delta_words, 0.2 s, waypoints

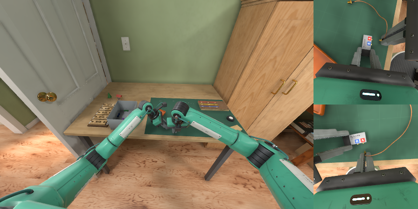R 112 544 435, -1 98 20, 100 0 5, 5. L 65 550 484, 62 78 2, 5 -1 -100, 24. Camera 1348, 0 61 79, 100 0 0

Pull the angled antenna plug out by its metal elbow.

R up 5 cw 1 close 5 L right 0 tipaway 0 open 22
